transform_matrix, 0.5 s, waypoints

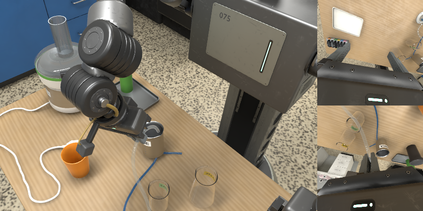R 500 -4 193, -42 9 -90, 31 -92 -24, 6. L 511 368 252, 0 0 -100, 0 -100 0, 110. Camera 761 315 722, -49 -49 -72, -71 70 1
right matrix: 0.855 0.309 -0.417 0.500 0.379 -0.921 0.095 -0.004 -0.355 -0.239 -0.904 0.193; gripper: 0.006
left matrix: 1.000 0.000 -0.001 0.511 0.000 -1.000 -0.001 0.368 -0.001 0.001 -1.000 0.252; gripper: 0.110

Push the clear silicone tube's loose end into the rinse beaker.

right matrix: 0.832 0.359 -0.423 0.499 0.426 -0.902 0.071 -0.014 -0.356 -0.239 -0.903 0.190; gripper: 0.000
left matrix: 1.000 0.000 0.000 0.511 0.000 -1.000 0.000 0.367 0.000 0.000 -1.000 0.252
